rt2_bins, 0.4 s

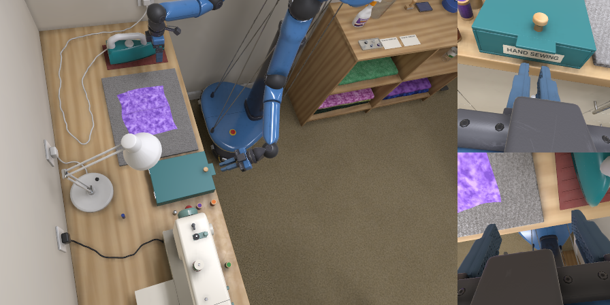R 583 25 1081, 0 0 -100, 0 -100 0, 94. L 402 589 946, 91 1 -42, 1 -100 0, 14. Base. Camera 786 1038 2375, -27 -32 -91, -94 27 19

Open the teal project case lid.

0 128 128 128 128 128 128 0 154 129 124 128 108 129 217 128 128 128
